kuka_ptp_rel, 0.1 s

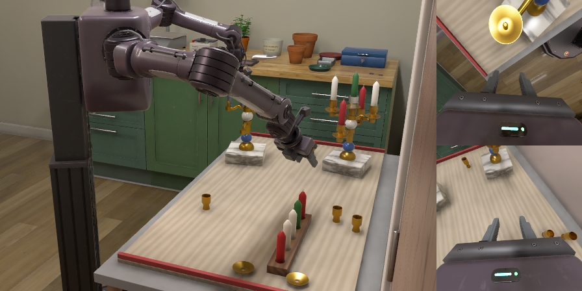R joints 95 54 -122 102 -18 -8 -86, 591 -155 162, 54 43 -72, 62 -78 0, 44. L joints 112 66 -130 84 -67 16 -143, 491 442 168, 4 -11 -99, -94 -34 0, 44. Torso joints 757. Base. Camera 101 -1523 729, 15 93 -34, 99 -16 1

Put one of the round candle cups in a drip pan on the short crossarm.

R: PTP_REL {A1 -0.89, A2 -0.27, A3 -0.18, A4 -4.24, A5 0.91, A6 3.50, A7 -1.35}
L: PTP_REL {A1 -1.27, A2 -0.34, A3 0.11, A4 -0.04, A5 0.67, A6 -1.00, A7 -0.14}
